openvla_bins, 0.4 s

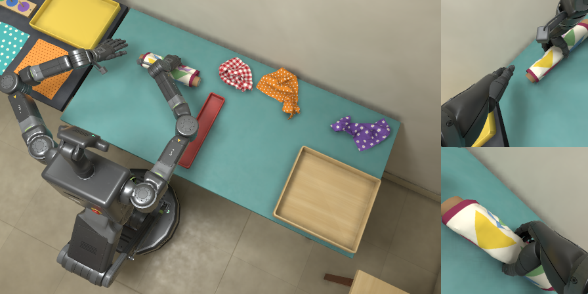R -249 -381 1772, -1 28 96, 36 -90 26, 71, tips 15 5 125, 21 90 126, 4 90 125, -13 91 122, -27 89 109. L -499 -397 1667, 4 21 98, -57 81 -15, 29, tips 56 -104 74, 27 -143 97, 4 -153 102, -18 -145 98, -40 -122 85. Base. Camera 1626, 1 -28 -96

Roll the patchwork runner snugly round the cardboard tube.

128 127 126 128 128 128 192 128 127 128 128 129 128 128 128 128 128 128 128 128 128 128 134 127 130 131 130 127 78 128 128 128 128 128 128 128 128 128 128 128 128 128 128 128 128 128 128
